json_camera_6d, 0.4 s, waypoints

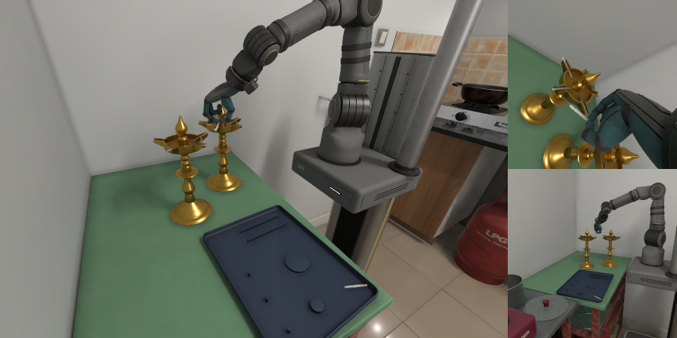R -93 -122 618, -2 79 61, -99 -10 11, 0, tips 15 32 90, 16 45 91, 6 38 54. Base. Camera 467, 4 -88 -48
{"arm": {"position": [-0.093, -0.122, 0.618], "rotation": [-0.148, 0.602, -0.785, -0.989, -0.105, 0.107], "gripper": 0.000, "thumb": [0.015, 0.032, 0.090], "index": [0.016, 0.045, 0.091], "middle": [0.006, 0.038, 0.054]}, "base": [0.000, 0.000, 0.000]}

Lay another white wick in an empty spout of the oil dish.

{"arm": {"position": [-0.167, -0.162, 0.620], "rotation": [0.182, 0.644, -0.743, -0.979, 0.052, -0.195], "gripper": 0.000, "thumb": [0.016, 0.035, 0.088], "index": [0.017, 0.042, 0.090], "middle": [0.006, 0.038, 0.054]}, "base": [0.000, 0.000, 0.000]}
